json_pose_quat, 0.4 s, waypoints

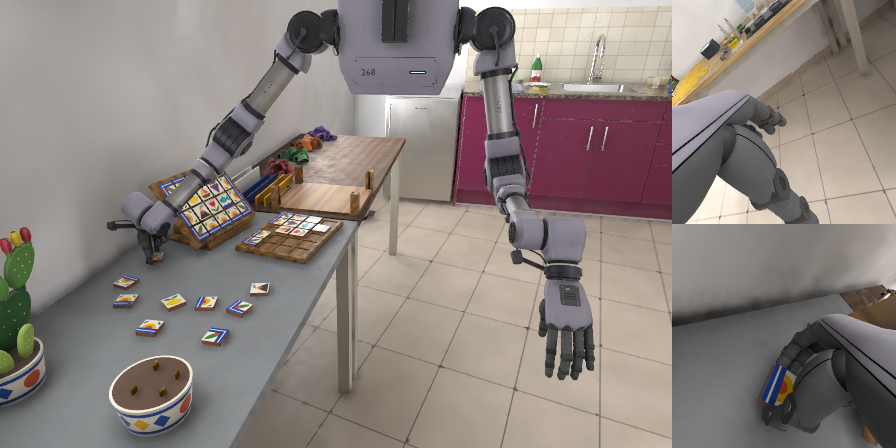R 177 -713 15, 0 0 -100, -92 -39 0, 45, tips 15 16 125, 23 76 126, 5 76 126, -11 40 66, -27 38 60. L 518 346 83, 0 0 -100, -100 0 0, 96, tips 15 12 123, 26 -105 124, 5 -106 125, -16 -106 122, -40 -102 103. Base. Camera 1287 97 676, -89 -19 -41, -20 98 -2
{"right": {"position": [0.177, -0.713, 0.015], "rotation": [0.002, 0.835, -0.551, 0.001], "gripper": 0.045, "thumb": [0.015, 0.016, 0.125], "index": [0.023, 0.076, 0.126], "middle": [0.005, 0.076, 0.126], "ring": [-0.011, 0.040, 0.066], "little": [-0.027, 0.038, 0.060]}, "left": {"position": [0.518, 0.346, 0.083], "rotation": [0.000, -0.708, 0.707, -0.001], "gripper": 0.096, "thumb": [0.015, 0.012, 0.123], "index": [0.026, -0.105, 0.124], "middle": [0.005, -0.106, 0.125], "ring": [-0.016, -0.106, 0.122], "little": [-0.040, -0.102, 0.103]}, "base": [0.000, 0.000, 0.000]}

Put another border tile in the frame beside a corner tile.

{"right": {"position": [0.177, -0.713, 0.020], "rotation": [0.002, 0.834, -0.552, -0.002], "gripper": 0.029, "thumb": [0.016, 0.029, 0.122], "index": [0.023, 0.070, 0.125], "middle": [0.005, 0.069, 0.123], "ring": [-0.011, 0.040, 0.063], "little": [-0.027, 0.038, 0.057]}}
